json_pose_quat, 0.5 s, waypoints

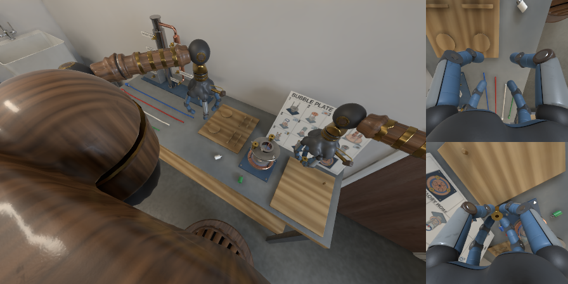R 633 -83 970, 0 0 -100, -34 94 0, 22, tips 0 -20 179, 20 0 179, 0 21 179, -21 0 179. L 534 449 1048, 0 0 -100, -64 -76 0, 84, tips 0 52 179, 52 0 179, 0 -52 179, -52 0 179. Camera 94 46 1611, 45 35 -82, 61 -79 0
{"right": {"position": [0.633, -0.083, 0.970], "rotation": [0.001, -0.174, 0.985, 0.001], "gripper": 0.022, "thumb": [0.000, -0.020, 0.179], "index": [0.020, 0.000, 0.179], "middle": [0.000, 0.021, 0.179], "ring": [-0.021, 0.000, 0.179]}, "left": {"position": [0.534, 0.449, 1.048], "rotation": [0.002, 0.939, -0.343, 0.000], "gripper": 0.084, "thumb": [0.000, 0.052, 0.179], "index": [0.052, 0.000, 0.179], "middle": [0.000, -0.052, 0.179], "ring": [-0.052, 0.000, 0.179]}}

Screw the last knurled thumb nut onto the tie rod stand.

{"right": {"position": [0.605, -0.047, 1.003], "rotation": [0.000, -0.469, 0.883, -0.001], "gripper": 0.007, "thumb": [0.000, -0.009, 0.173], "index": [0.004, 0.000, 0.171], "middle": [0.000, 0.004, 0.170], "ring": [-0.007, 0.000, 0.171]}}
